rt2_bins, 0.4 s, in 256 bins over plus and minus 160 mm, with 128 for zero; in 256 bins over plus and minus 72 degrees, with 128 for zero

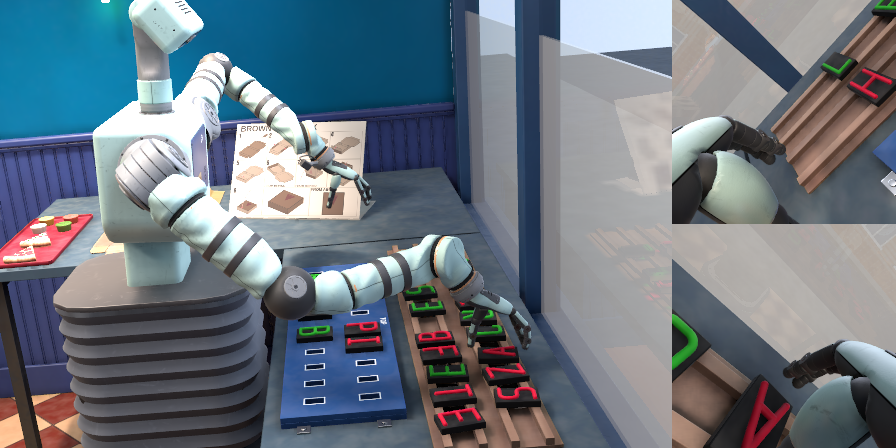R 624 -206 46, -1 0 -100, 99 -14 -1, 81, tips 12 -9 103, 18 88 105, 4 88 105. L 377 421 157, 1 0 -100, -100 0 -1, 81, tips 13 9 104, 18 -87 105, 3 -89 105. Base. Camera 349 -1604 743, 0 95 -30, 100 -2 -8

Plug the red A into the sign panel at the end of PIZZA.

0 128 128 117 128 128 128 0 128 128 128 128 128 128 128 128 128 128 128 128 128 128 128 0 128 128 128 128 128 128 128 128 128 128 128 128
